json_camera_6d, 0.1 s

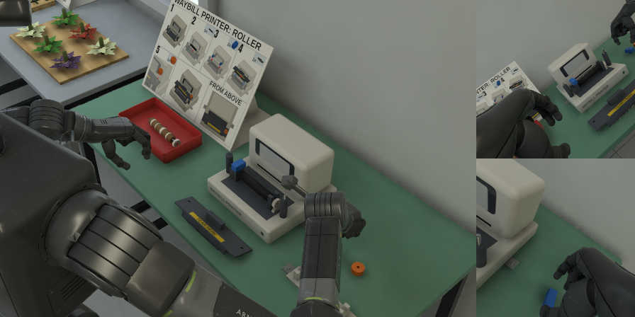R 199 166 1287, -12 66 74, 69 -48 54, 28, tips 15 17 125, 15 76 125, 6 43 74, -10 40 66, -21 39 60. L -235 0 1357, 35 65 67, -84 54 -9, 35, tips 15 -22 125, 23 -71 125, 6 -71 125, -10 -40 66, -22 -39 60. Base. Camera 1052, -1 -75 -66
{"right": {"position": [0.199, 0.166, 1.287], "rotation": [-0.710, -0.579, 0.402, 0.694, -0.477, 0.539], "gripper": 0.028, "thumb": [0.015, 0.017, 0.125], "index": [0.015, 0.076, 0.125], "middle": [0.006, 0.043, 0.074], "ring": [-0.010, 0.040, 0.066], "little": [-0.021, 0.039, 0.060]}, "left": {"position": [-0.235, 0.000, 1.357], "rotation": [0.417, 0.533, -0.736, -0.839, 0.537, -0.087], "gripper": 0.035, "thumb": [0.015, -0.022, 0.125], "index": [0.023, -0.071, 0.125], "middle": [0.006, -0.071, 0.125], "ring": [-0.010, -0.040, 0.066], "little": [-0.022, -0.039, 0.060]}, "base": [0.000, 0.000, 0.000]}

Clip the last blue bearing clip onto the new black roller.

{"right": {"position": [0.214, 0.183, 1.291], "rotation": [-0.728, -0.548, 0.412, 0.678, -0.487, 0.551], "gripper": 0.028, "thumb": [0.015, 0.016, 0.125], "index": [0.015, 0.076, 0.125], "middle": [0.006, 0.044, 0.074], "ring": [-0.010, 0.040, 0.066], "little": [-0.021, 0.039, 0.060]}, "left": {"position": [-0.235, 0.000, 1.357], "rotation": [0.417, 0.532, -0.736, -0.839, 0.537, -0.087], "gripper": 0.034, "thumb": [0.015, -0.022, 0.125], "index": [0.023, -0.072, 0.125], "middle": [0.006, -0.071, 0.125], "ring": [-0.010, -0.041, 0.065], "little": [-0.021, -0.039, 0.060]}, "base": [0.000, 0.000, 0.000]}
